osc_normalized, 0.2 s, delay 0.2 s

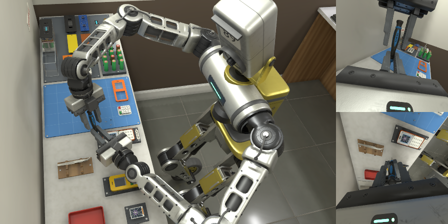R 509 -62 178, -12 25 -96, -91 -42 0, 34. L 502 -47 145, 42 -91 -3, -91 -42 0, 10. Base. Camera 572 534 1006, -30 -54 -78, -93 34 12

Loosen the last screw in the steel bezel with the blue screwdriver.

[0.000, 0.000, 0.000, 0.000, 0.000, 0.000, 1.00, 0.000, 0.000, 0.000, 0.000, 0.000, 0.000, 1.00, 0.000, 0.000, 0.000]
